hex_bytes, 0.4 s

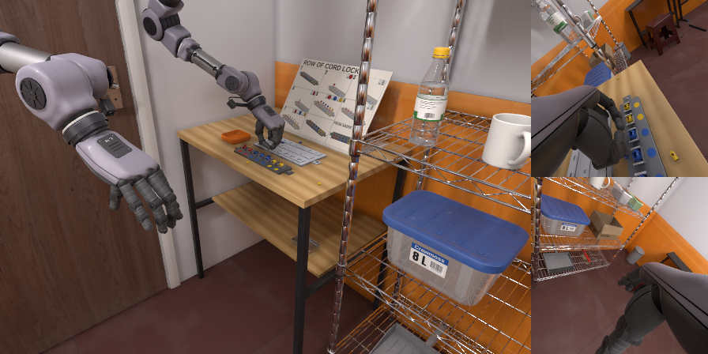R -205 303 478, 0 100 0, 94 0 -35, 96, tips 15 -12 123, 26 105 124, 5 106 125, -16 106 122, -40 102 103. L 8 424 1031, 0 100 0, -79 0 61, 0, tips 15 -38 108, 21 -51 110, 5 -44 67, -12 -41 59, -28 -39 53. Base. Camera 1273, 0 45 89, 100 1 0

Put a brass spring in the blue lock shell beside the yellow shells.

80080080080080080000080080080080080080080080080080080080080080080081D7E48157FD7FC867FFF800800800800800800800800800800800800800800800800800800
